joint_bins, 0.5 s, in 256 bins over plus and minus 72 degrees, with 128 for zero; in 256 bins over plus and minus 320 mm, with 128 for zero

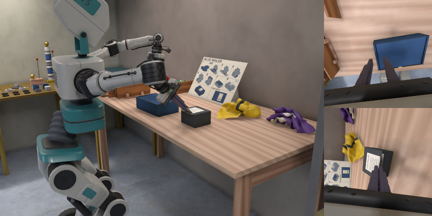R joints 114 55 -117 130 -130 62 -9, 524 -196 99, 70 8 -71, -70 -9 -71, 2. L joints 107 28 -96 54 -71 110 -142, 540 243 172, -21 -4 -98, 17 -99 0, 34. Torso joints 239. Base. Camera -198 -1457 536, 41 87 -29, 90 -43 -2

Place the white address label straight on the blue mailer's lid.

134 127 133 124 141 130 120 0 128 128 128 128 128 128 128 68 128 128 128 128
